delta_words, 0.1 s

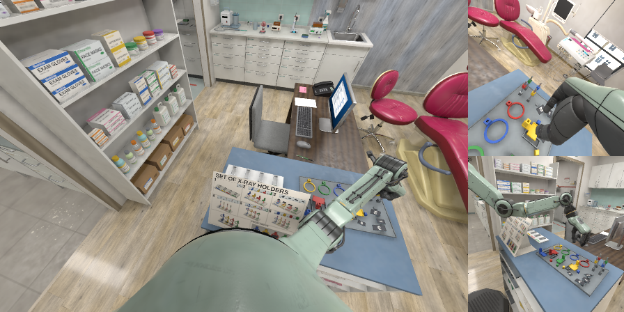R 642 700 364, -7 99 9, 99 7 -8, 18, tips 19 30 149, 20 81 150, 8 52 90, -14 48 80. Base. Camera 885, 0 77 64, 100 0 0

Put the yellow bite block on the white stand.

R right 16 down 42 near 2 tipaway 1 cw 7t500500500i500500500m500500501r500500501 B500500500
